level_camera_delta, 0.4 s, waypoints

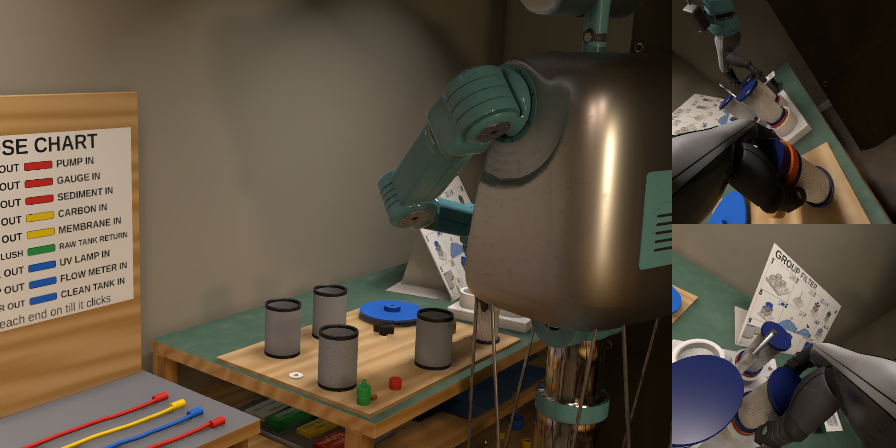R 492 501 2076, 0 100 1, -34 -1 94, 74, tips 15 2 124, 24 91 126, 7 92 125. L 356 559 1853, -1 100 0, -42 0 -91, 46, tips 15 -18 124, 24 -79 125, 6 -79 125. Base. Camera 658, 1 21 98, 100 -3 0

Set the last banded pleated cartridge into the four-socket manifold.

R500460500500500500501t500500500i500501500m500500500 L500499500500500500485t501483497i499510499m500511498 B500500500
